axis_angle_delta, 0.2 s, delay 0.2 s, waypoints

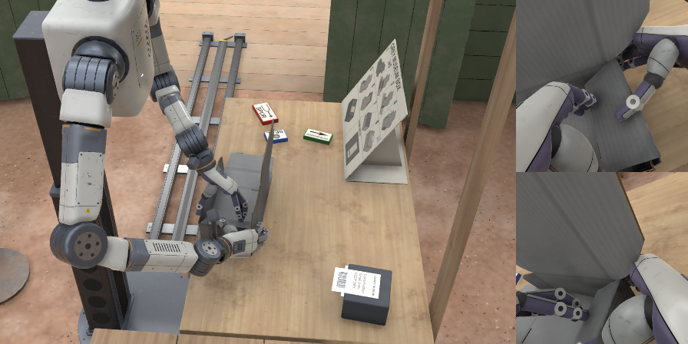R 366 -122 870, -13 90 -42, 99 9 -11, 92, tips 25 -7 123, 21 97 126, 4 104 125, -12 105 122, -28 103 103. L 299 -87 870, -14 -36 -92, -99 2 15, 96, tips 14 9 122, 16 -108 123, 0 -111 122, -12 -107 122, -28 -104 102. Base. Camera 483 -1336 2134, -5 75 -66, 100 6 0

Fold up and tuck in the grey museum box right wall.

right position: 0.4 -0.4 -0.3; rotation: 0.48 0.88 0.04 0.5; gripper: 7.8; thumb: -2.0 0.2 -0.1; index: -0.1 -0.2 0.0; middle: 0.0 0.0 0.0; ring: 0.0 0.0 0.0
left position: 0.4 0.0 -0.2; rotation: -0.91 0.36 -0.20 2.1; gripper: 7.9; thumb: 0.3 -0.6 0.3; index: 0.6 0.9 0.3; middle: 0.4 1.9 0.6; ring: 0.0 0.6 0.0; little: 0.0 0.4 0.2
base: 0.0 0.0 0.0
